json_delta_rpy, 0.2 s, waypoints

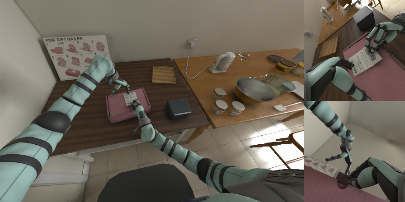R 515 15 98, 87 41 -28, 37 -16 91, 0, tips 12 34 104, 18 42 105, 3 46 105. L 585 79 122, -14 31 -94, -38 86 34, 81, tips 13 11 103, 18 -89 104, 3 -89 105. Base. Head -11 43. Camera 156 -16 580, 59 -14 -79, -19 -98 3

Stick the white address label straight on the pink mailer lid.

{"right": {"position": {"x": -0.3, "y": 0.3, "z": -3.3}, "grip": 0.01, "thumb": {"thumb_x": 1.1, "thumb_y": 7.3, "thumb_z": -2.3}, "index": {"index_x": -0.6, "index_y": -6.4, "index_z": -2.5}, "middle": {"middle_x": 0.2, "middle_y": -1.2, "middle_z": -0.3}}, "left": {"position": {"x": -0.7, "y": -4.9, "z": -16.7}, "rotation": {"roll": -0.1, "pitch": -0.2, "yaw": 0.0}, "thumb": {"thumb_x": 0.1, "thumb_y": -0.5, "thumb_z": -0.2}, "index": {"index_x": -0.1, "index_y": 0.0, "index_z": -0.4}, "middle": {"middle_x": 0.0, "middle_y": -0.5, "middle_z": -0.3}}, "base": {"forward": 0.2, "left": 0.0, "turn_left": 0.0}, "head": {"pan": 0.1, "tilt": 0.0}}
